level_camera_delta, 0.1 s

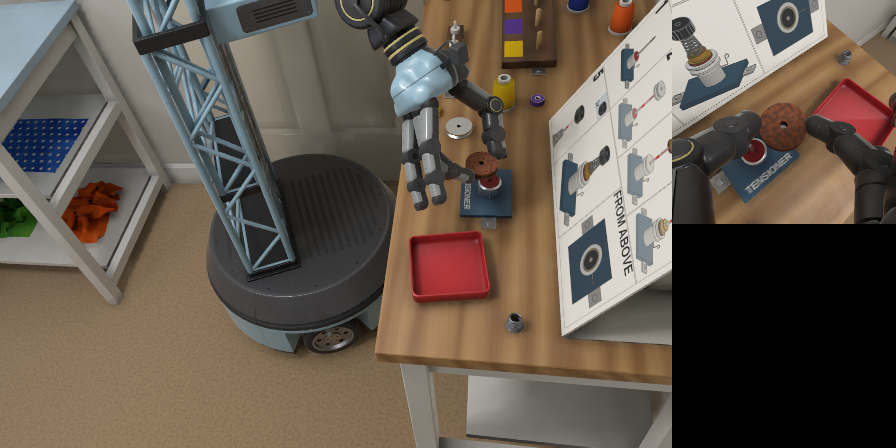R 96 652 635, 45 67 -59, -78 -2 -62, 40, tips 0 -33 175, 30 101 174, 0 30 178, -30 99 174. Camera 767, -13 76 63, 99 17 0

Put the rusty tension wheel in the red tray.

R471523451503503507485t500508498i500496502m500489497r500495502
